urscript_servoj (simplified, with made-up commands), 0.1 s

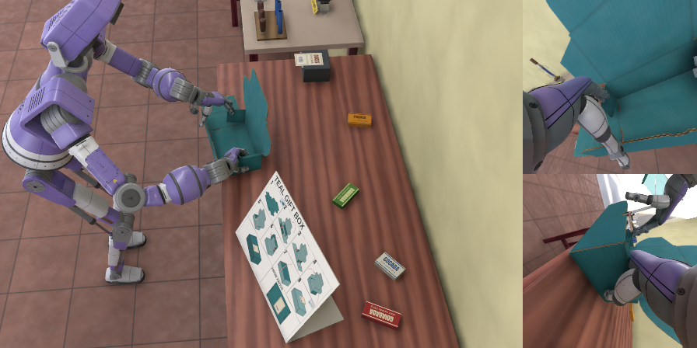R joints 62 36 -43 79 90 -44 -102, 607 -129 811, 64 14 -76, -11 99 9, 6, tips 13 41 122, 21 60 124, 4 62 124, -13 64 122. L joints 60 16 -48 109 -4 -106 68, 518 75 868, 7 3 -100, -90 -43 -7, 96, tips 15 25 118, 21 -102 125, 5 -103 127, -13 -107 121. Torso joints 426. Base. Camera 593 -1410 2399, 3 62 -79, 100 -8 -2
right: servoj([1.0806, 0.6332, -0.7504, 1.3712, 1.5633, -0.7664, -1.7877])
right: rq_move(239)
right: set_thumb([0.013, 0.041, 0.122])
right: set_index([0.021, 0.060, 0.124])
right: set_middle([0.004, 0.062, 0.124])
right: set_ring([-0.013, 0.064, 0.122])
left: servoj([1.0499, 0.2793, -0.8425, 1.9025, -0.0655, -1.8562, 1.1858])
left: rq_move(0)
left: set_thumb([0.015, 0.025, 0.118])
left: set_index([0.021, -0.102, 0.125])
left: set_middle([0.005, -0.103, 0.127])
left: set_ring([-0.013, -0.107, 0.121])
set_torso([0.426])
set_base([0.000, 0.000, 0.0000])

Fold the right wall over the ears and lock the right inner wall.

right: servoj([1.0670, 0.6315, -0.7429, 1.3701, 1.5727, -0.7529, -1.8162])
right: rq_move(255)
right: set_thumb([0.015, 0.049, 0.119])
right: set_index([0.020, 0.059, 0.123])
right: set_middle([0.004, 0.060, 0.123])
right: set_ring([-0.013, 0.061, 0.121])
left: servoj([1.0666, 0.3290, -0.7730, 1.9239, 0.0951, -1.8166, 1.0553])
left: set_index([0.021, -0.102, 0.126])
left: set_middle([0.004, -0.103, 0.127])
